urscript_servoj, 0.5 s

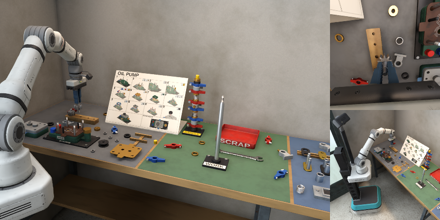R joints -45 48 70 0 62 -74, 528 472 930, -1 0 -100, -87 -49 1, 11. Torso joints 483. Base. Camera -112 -967 1459, 62 70 -35, 76 -65 3
servoj([-0.7889, 0.8324, 1.2286, 0.0039, 1.0853, -1.3001])
rq_move(229)
set_torso([0.483])
set_base([0.000, 0.000, 0.0000])

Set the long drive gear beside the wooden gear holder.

servoj([-0.7919, 0.9524, 1.0601, 0.0042, 1.1269, -1.2965])
rq_move(255)
